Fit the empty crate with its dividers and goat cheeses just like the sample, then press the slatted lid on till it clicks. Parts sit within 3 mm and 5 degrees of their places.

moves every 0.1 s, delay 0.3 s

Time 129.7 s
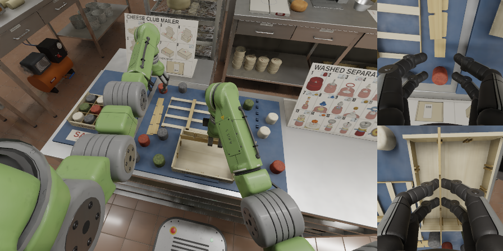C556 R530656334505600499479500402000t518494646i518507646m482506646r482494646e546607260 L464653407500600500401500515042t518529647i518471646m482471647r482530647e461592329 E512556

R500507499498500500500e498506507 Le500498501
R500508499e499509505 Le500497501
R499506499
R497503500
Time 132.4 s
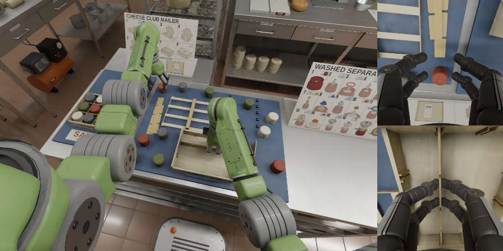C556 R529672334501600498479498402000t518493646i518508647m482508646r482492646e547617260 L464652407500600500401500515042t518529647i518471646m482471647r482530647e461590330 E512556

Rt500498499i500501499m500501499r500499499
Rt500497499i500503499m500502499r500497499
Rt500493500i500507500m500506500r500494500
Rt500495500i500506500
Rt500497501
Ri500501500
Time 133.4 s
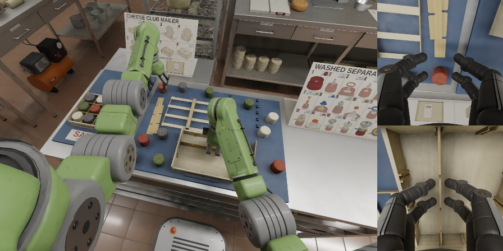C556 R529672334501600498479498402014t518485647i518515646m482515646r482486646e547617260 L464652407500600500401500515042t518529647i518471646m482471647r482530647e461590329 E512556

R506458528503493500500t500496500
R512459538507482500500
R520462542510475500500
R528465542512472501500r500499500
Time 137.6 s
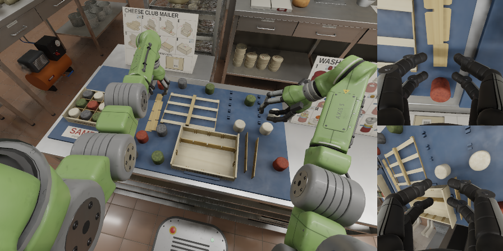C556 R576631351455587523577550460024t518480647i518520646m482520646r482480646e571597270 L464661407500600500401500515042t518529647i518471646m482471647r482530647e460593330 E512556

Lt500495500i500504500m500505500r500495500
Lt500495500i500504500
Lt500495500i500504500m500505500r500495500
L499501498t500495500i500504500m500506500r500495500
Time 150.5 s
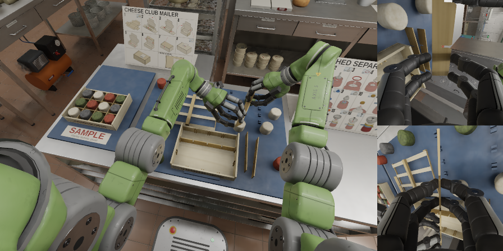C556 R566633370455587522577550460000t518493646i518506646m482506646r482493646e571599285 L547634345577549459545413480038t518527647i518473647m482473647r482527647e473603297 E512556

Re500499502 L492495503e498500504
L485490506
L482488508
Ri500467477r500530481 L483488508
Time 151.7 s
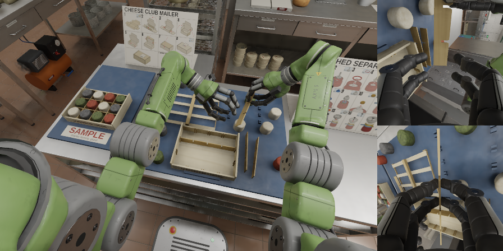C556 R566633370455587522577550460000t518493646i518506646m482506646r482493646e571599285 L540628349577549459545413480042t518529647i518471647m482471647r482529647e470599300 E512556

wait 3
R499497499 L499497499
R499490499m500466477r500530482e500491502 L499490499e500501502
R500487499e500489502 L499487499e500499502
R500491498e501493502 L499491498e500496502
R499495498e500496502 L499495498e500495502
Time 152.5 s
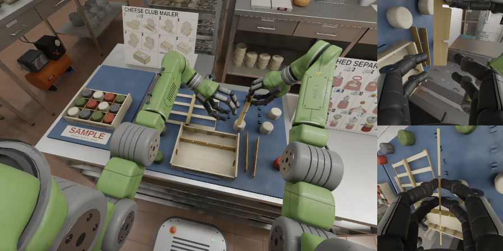C556 R566631370455587522577550460000t518493646i518506646m482506646r482493646e570597285 L540627348577549459545413480042t518529647i518471647m482471647r482529647e470600299 E512556

R499496499e500496501 L500496499e500496502
R500495499e500495502 L500496499e500496502
R500495499e500495501 L499496499e500496502
R499495499e500495501 L499495499e500495502
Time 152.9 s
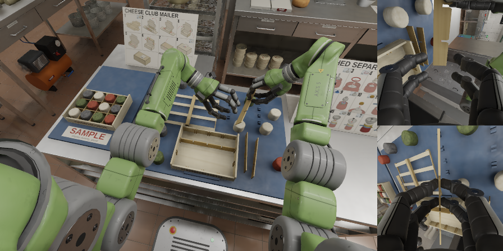C556 R566630370455587522577550460000t518493646i518506646m482505646r482493646e571597285 L540626348577549459545413480042t518529647i518471647m482471647r482529647e470600300 E512556

R499495498e500495502 L499494499e500495502
R499495498e500496502 L500495499e500495502
R500495499e500496502 L500495499e500496502
R500496499e500496502 L499496498e500497502
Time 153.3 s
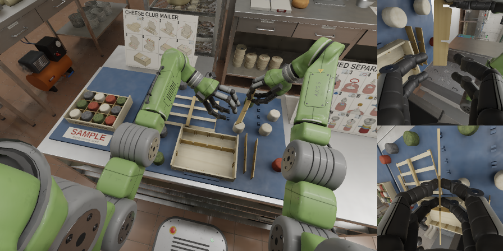C556 R566630370455587522577550460000t518493646i518506646m482505646r482493646e571597285 L540626348577549459545413480042t518529647i518471647m482471647r482529647e470600299 E512556

R500496499e500496501 L499496499e500497501
R499497499e500497501 L499497499e500497502
Re500498501 Le500497502
Re500498501 Le500498502
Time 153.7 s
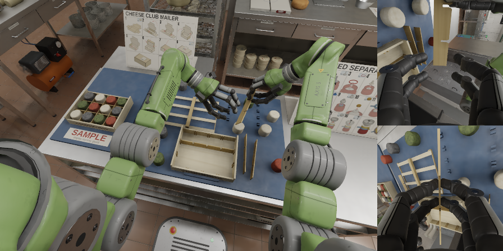C556 R566630370455587522577550460000t518493646i518506646m482505646r482493646e571597285 L540626348577549459545413480042t518529647i518471647m482471647r482529647e470600299 E512556

hold
Re500499501 Le500499502
hold
hold
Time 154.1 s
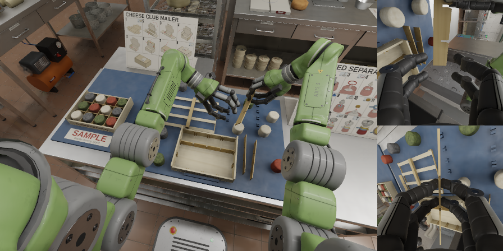C556 R566631370455587522577550460000t518493646i518506646m482505646r482493646e571597285 L539626348577549459545413480042t518529647i518471647m482471647r482529647e470600300 E512556

R493500491499505498500 L492500503502499503500t500497500i500503500m500503500r500498500e499501504
R486501482498511496500 L483501509503499506500t500495500i500505500m500505500r500495500
R477503471497518494500 L471502515505498510500t500495500i500505500m500505500r500495500
R469504462495524491500 L461503521507496513500t500497499i500504499m500504499r500496499
R463507455492528490500 L454506525508495515500t500491497i500512496m500512496r500488496
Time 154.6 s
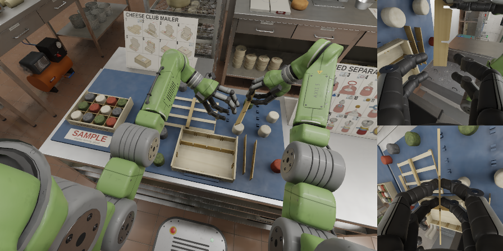C556 R564631367458588524575548455000t518493646i518506646m482505646r482493646e567599280 L537626350576552461548415479039t518527647i518473647m482472647r482528647e469599300 E512556

R461509453491531491500 L452508527508496517500t500499500i500501500m500501500r500499500
R462512453489532492500 L451510529508496518500r500501501
R463515454488533493500e489501484 L452512530508495519500e493499513
R463520456487533494500 L453513529507495519500e494504513
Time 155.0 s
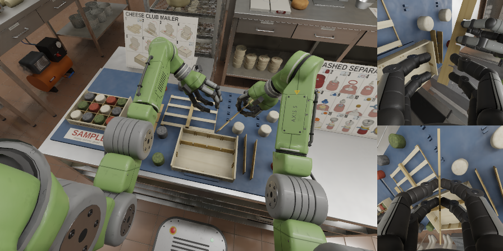C556 R552633352479594528558535427000t518493646i518506646m482505646r482493646e556608262 L520629360566569470564428475022t518520645i518481645m482481645r482519645e465594304 E512556

R464524457487532496500i500466476r500529482 L453515529507495519500
R469527461487529497500 L454518528507495519500
R474527467488526498500 L455520527507495519500
R482523476491520500500 L456523526507495519500
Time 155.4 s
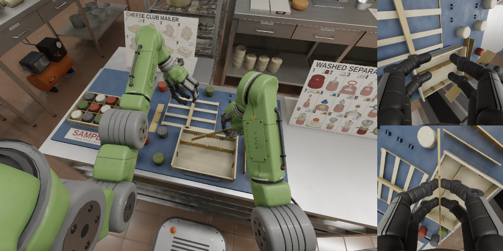C556 R537641332500599517518517403000t518493646i518506646m482505646r482493646e549611252 L499635374546587482583450474029t518522646i518478646m482478646r482522646e462594310 E512556

R489517485494514501500 L458526525507496519500
R495510493496507500500 L464529522506496518500
Re499507504 L470529519505496516500
R501500499500500501500 L479524513504497512500
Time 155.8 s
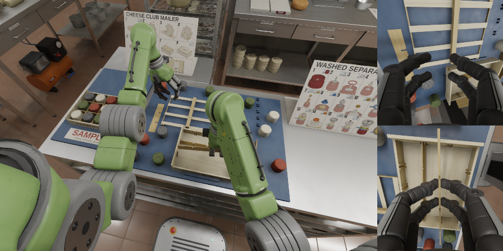C556 R527651320506600502484502401000t518493646i518506646m482505646r482493646e548614250 L479645386522597493594477477029t518523647i518477646m482477647r482523646e461599315 E512556

L487517507504498509500
L495509502
hold
hold
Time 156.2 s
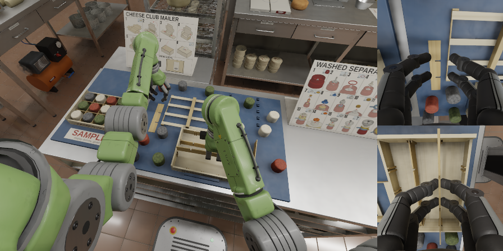C556 R527653319505600499480500402000t518493646i518506646m482505646r482493646e548615250 L466656393503600498598497481029t518523647i518477646m482477647r482523646e461604317 E512556

L501499499
hold
hold
hold
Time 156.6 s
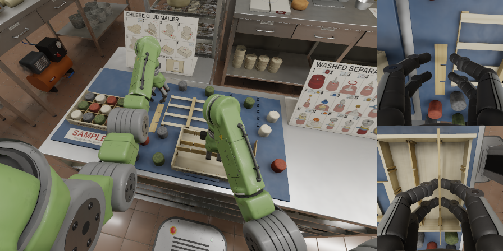C556 R527653319505600499480500402000t518493646i518506646m482505646r482493646e548615250 L465658394500600500598500481029t518523647i518477646m482477647r482523646e461605318 E512556

R501500499 L502499498
hold
L501499499
Rm500466476r500529483
hold
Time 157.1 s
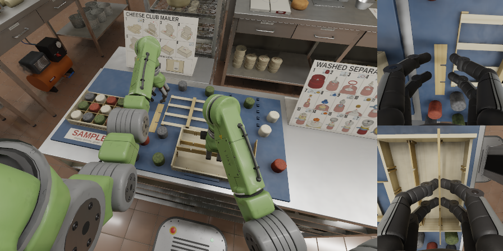C556 R527653319505600499480500402000t518493646i518506646m482505646r482493646e548615250 L466658394500600500598500481029t518523647i518477646m482477647r482523646e461605317 E512556

R500501498
R500504498501500499500
R500506498
R500506499
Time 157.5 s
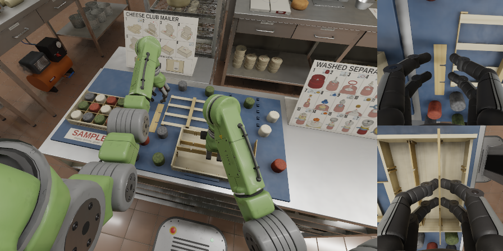C556 R527653319505600499480500402000t518493646i518506646m482505646r482493646e548615250 L466658394500600500598500481029t518523647i518477646m482477647r482523646e461605317 E512556

R499505499
R497504500
R497503500501500501500
R499503499501500503500
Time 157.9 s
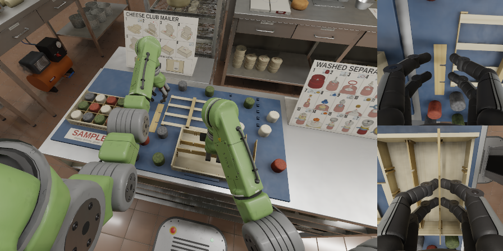C556 R526656319506600500480501402000t518493646i518506646m482505646r482493646e548618250 L466658394500600500598500481029t518523647i518477646m482477647r482523646e461605318 E512556

R501504498501500503500
R501505498501500502500e502501497
R502506499
R502506499500500501500
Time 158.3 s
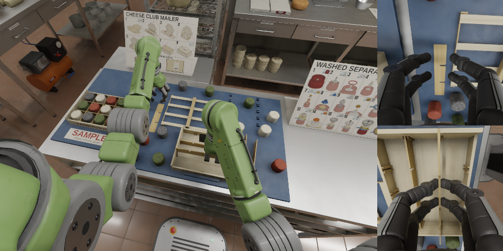C556 R526658319503600501480501402000t519493646i518506646m482505646r482493646e548620249 L466658394500600500598500481029t518523647i518477646m482477647r482523646e461605317 E512556

R502507499
R502508499
R501509499
R501510499
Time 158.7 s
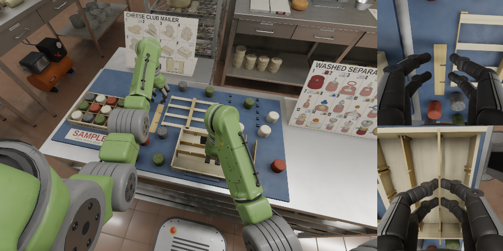C556 R526662319502600501480501402000t519493646i518506646m482505646r482493646e549622248 L466659394500600500598500481029t518523647i518477646m482477647r482523646e461605317 E512556

R501512498
R501512498
R500511499501500501500
R500508499
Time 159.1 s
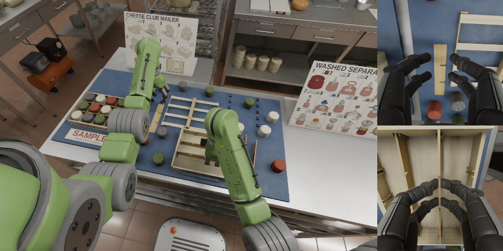C556 R527666319502600501480501402000t519493646i518506646m482505646r482493646e549625248 L466659394500600500598500481029t518523647i518477646m482477647r482523646e461605317 E512556

R500505499
hold
Rr500528484
hold
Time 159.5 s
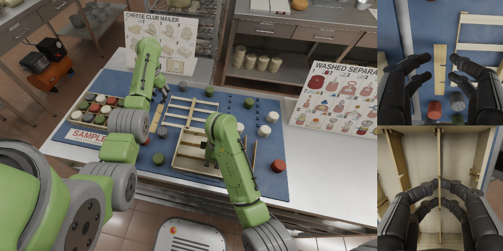C556 R526670319501600502480502402000t519493646i518506646m482505646r482493646e549627247 L466659394500600500598500481029t518523647i518477646m482477647r482523646e461605317 E512556

hold
Rt500512494i500481490m500481490r500515493
Rt499500500i500499500m500499500r500501500
Rt500499500i500501500m500501500r500499500
Rt500499500i500502500m500501500r500499500
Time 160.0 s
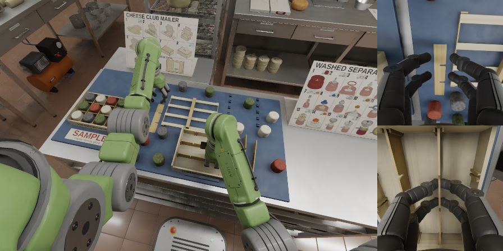C556 R526670319501600502480502402000t519493646i518506646m482505646r482492646e549627247 L466659394500600500598500481029t518523647i518477646m482477647r482523646e461605318 E512556

Rt500499499i500502499m500502499r500499499
Rt500498499i500502499m500502499r500498499
Rt500494500i500507500m500508500r500494500
Rr500495500
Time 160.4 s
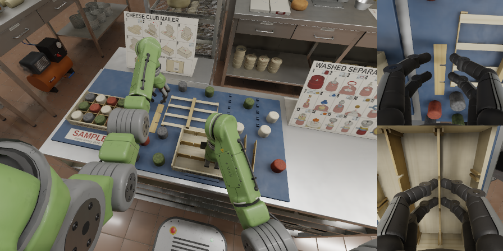C556 R526670319501600502480502402002t518490647i518508646m482507646r482490647e549627247 L466659394500600500598500481029t518523647i518477646m482477647r482523646e461605318 E512556

Rt500497501m500505501
Rr500499500
R501494499
R501483499
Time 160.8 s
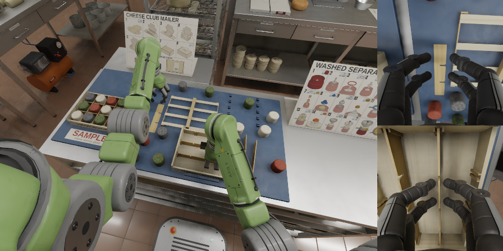C556 R526670319501600502480502402013t518485647i518514646m482514646r482485646e549627247 L466659394500600500598500481029t518523647i518477646m482477647r482523646e461605317 E512556

R501470503499501500500t500495499i500505500m500505500r500495500
R500458510498503500500
R502455522496509501500t500496500
R504460535492517503500
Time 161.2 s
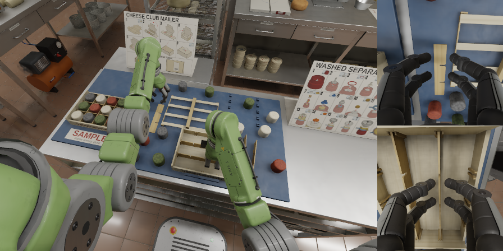C556 R527663319501600501480501402016t518484647i518516646m482516647r482484646e549623248 L466659394500600500598500481029t518523647i518477646m482477647r482523646e461605317 E512556

R507466544490522504500
R510472548489524505500
R512477549489525507500
R514480551490527509500
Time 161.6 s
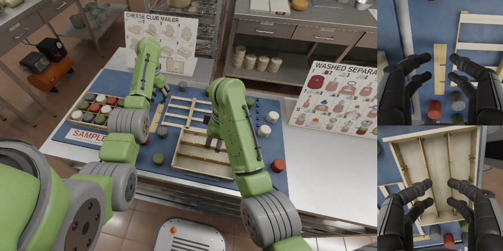C556 R528646333496600491459490409024t518480647i518520646m482520647r482480646e546606267 L466659394500600500598500481029t518523647i518477646m482477647r482523646e461605318 E512556

R517482552490529510500
R519486551491531512500e523486555 Le500498502
R521491549492533513500
R519497539495528512500e526502533 Le500497503
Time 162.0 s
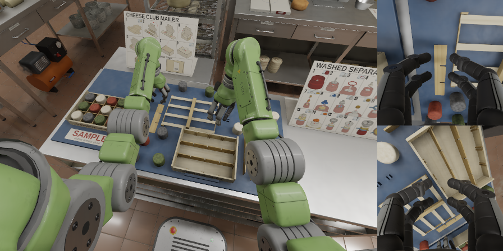C556 R533637355478595478430469435024t518480647i518520646m482520647r482480646e551591292 L466659394500600500598500481029t518523647i518477646m482477647r482523646e461606317 E512556

R514501526497520509500
R507503512499512506500
R502502502
hold
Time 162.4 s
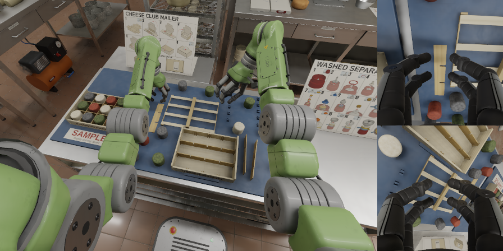C556 R539633371457588481418453467024t518480647i518520646m482520647r482480646e558587305 L466658394500600500598500481029t518523647i518477646m482477647r482523646e461604316 E512556

hold
hold
hold
hold
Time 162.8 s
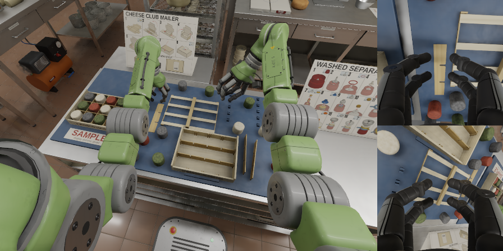C556 R540633374453587484418450473024t518480647i518520646m482520647r482480646e562589308 L466657394500600500598500481029t518523647i518477646m482477647r482523646e461604317 E512556

R500500498
R500500497
hold
hold
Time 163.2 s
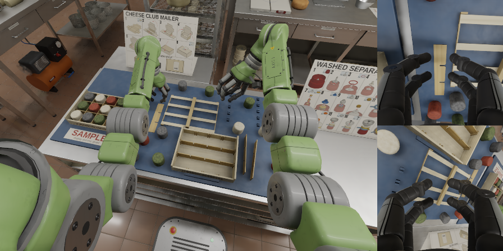C556 R540634374453587484418450473024t518480647i518520646m482520647r482480646e561589307 L466657394500600500598500481029t518523647i518477646m482477647r482523646e461604317 E512556

hold
L500505498
L500511498
L500519498500499500500
L500523499
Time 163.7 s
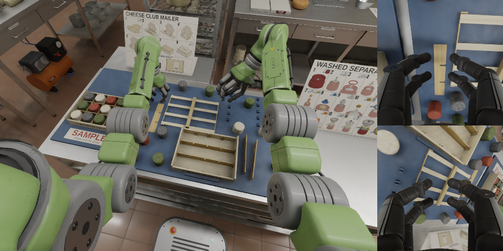C556 R540634374453587484418450473024t518480647i518520646m482520647r482480646e561589307 L466658394500600500598500481029t518523647i518477646m482477647r482523646e461604317 E512556

L500525498
L500522498
L500517498
L500510499t500497500i500503500m500503500r500498500
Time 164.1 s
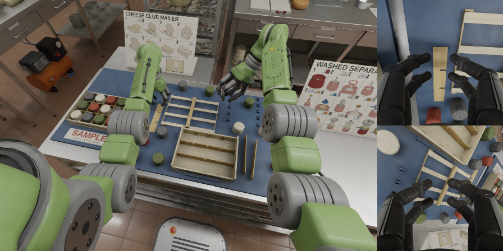C556 R540634374453587484418450473024t518480647i518520646m482520647r482480646e561589307 L466667394500600500598500482029t518523647i518477646m482477647r482523646e461608316 E512556

L500504499t500495500i500505500m500505500r500496500
Lt500495500r500496500
Lt500495500i500505500m500505500r500496500
Lt500499500i500502500m500501500r500499500
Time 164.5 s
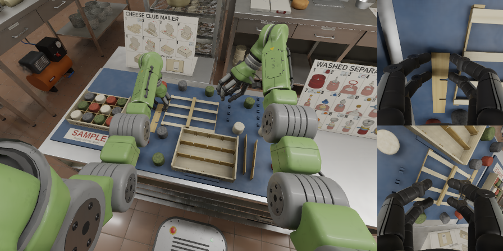C556 R540634374453587484418450473024t518480647i518520646m482520647r482480646e561589307 L465673394500600500598500482028t518522647i518478647m482478647r482522646e461610316 E512556

Lt500495499i500507498m500507498r500493498
Lt500492497i500512496m500512496r500488496
Lt500491497i500513496m500513496r500487496
Lt500492497i500513495m500514495r500487495
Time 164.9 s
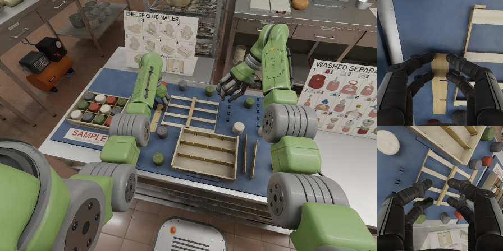C556 R540634374453587484418450473024t518480647i518520646m482520647r482480646e561589308 L465673394500600500598500482019t518517647i518482647m482482647r482519646e461610316 E512556

L501498498
L501495498
L500491498
L500488498
L500484498
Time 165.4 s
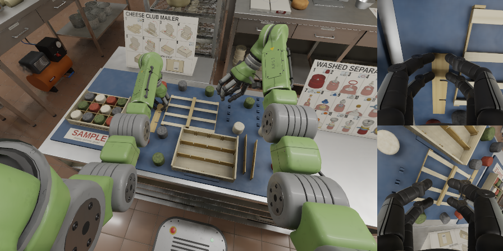C556 R540634374453587484418450473024t518480647i518520646m482520647r482480646e561589307 L466673394500600500598500482016t518515646i518483646m482483646r482518646e461610316 E512556

L500480498
L500477499
L501476499
L500476499
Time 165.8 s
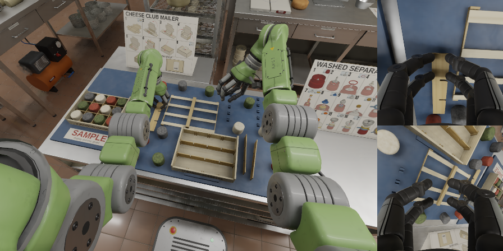C556 R540634374453587484418450473024t518480647i518520646m482520647r482480646e561589307 L465667394500600500598500482016t518515646i518483646m482483646r482518646e461607316 E512556

L500480498
L500488498
hold
hold
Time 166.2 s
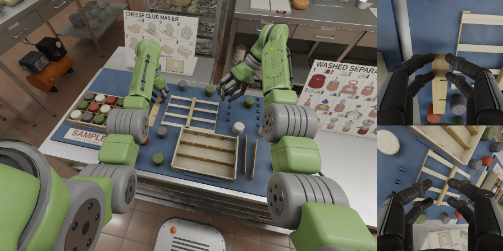C556 R540634374453587484418450473024t518480647i518520646m482520647r482480646e561589307 L465658394500600500598500482016t518515646i518483646m482483646r482518646e461603316 E512556

hold
L504498497500506500500
L509497494500512499500
L515496490501520498500
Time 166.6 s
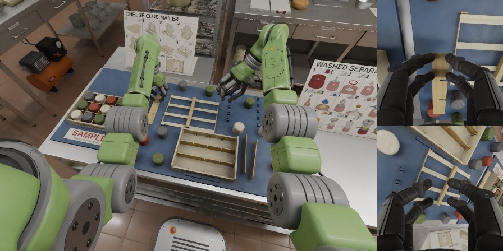C556 R540634374453587484418450473024t518480647i518520646m482520647r482480646e561589307 L465656394500600500598500482016t518515646i518483646m482483646r482518646e461602316 E512556

L520495487502527497500
L524493484503532496500
L526493483503535495500
L527494483504536494500
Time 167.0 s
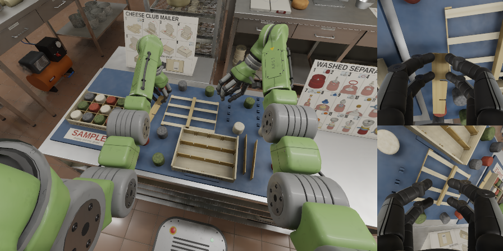C556 R540634374453587484418450473024t518480647i518520646m482520647r482480646e561589307 L471655390503600501589498455016t518515646i518483646m482483646r482518646e463605313 E512556

L527494483506536493500
L527494483508536492500
L527494482509536492500
L527494482510535492500
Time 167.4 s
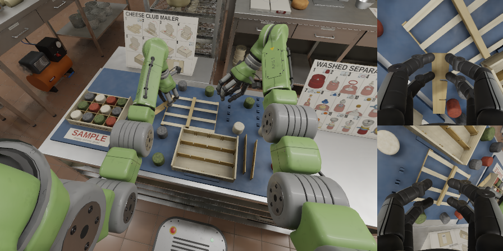C556 R540634374453587484418450473024t518480647i518520646m482520647r482480646e561589307 L483652384513599505554497416016t518515646i518483646m482483646r482518646e464609306 E512556

L528495482512535491500
L528496482514534491500
L529496482516532490500
L529496482517531490500
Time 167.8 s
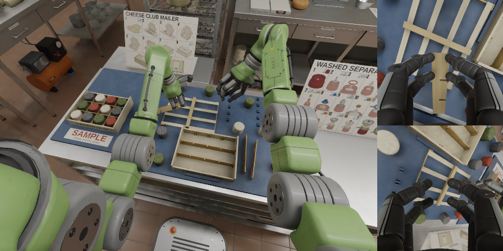C556 R540634374453587484418450473024t518480647i518520646m482520647r482480646e561589308 L496650377528595510503510401016t518515646i518483646m482483646r482518646e465616298 E512556

L529497481519531490500
L530498481521530489500
L530498481523528489500
L531498480525525488500
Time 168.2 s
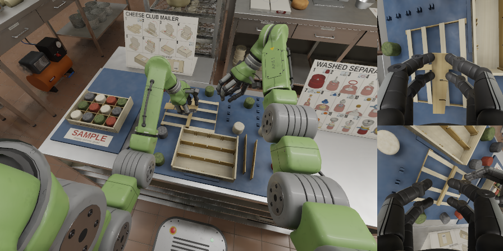C556 R540634374453587484418450473024t518480647i518520646m482520647r482480646e561589308 L509648369547587516462537415016t518515646i518483646m482483646r482518646e464624290 E512556

L532499479526523487500
L530499480525519487500
L527499483523515488500
L521500486517510490500
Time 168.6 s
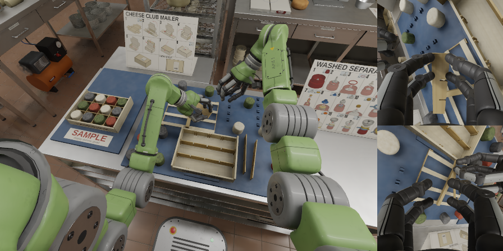C556 R540634374453587484418450473024t518480647i518520646m482520647r482480646e561589308 L523647361569569523445570454016t518515646i518483646m482483646r482518646e463634278 E512556

L515500490511506492500
L508500495506503495500
hold
hold
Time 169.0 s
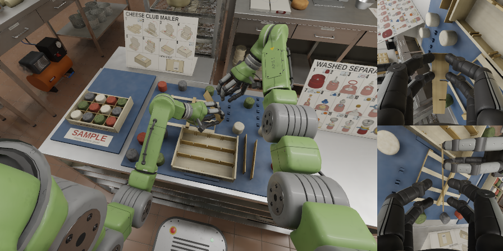C556 R540634374453587484418450473024t518480647i518520646m482520647r482480646e561589308 L533646356581552527451586483016t518515646i518483646m482483646r482518646e461640269 E512556

hold
hold
R494509497501500500500
R489519495
R488522494501500500500
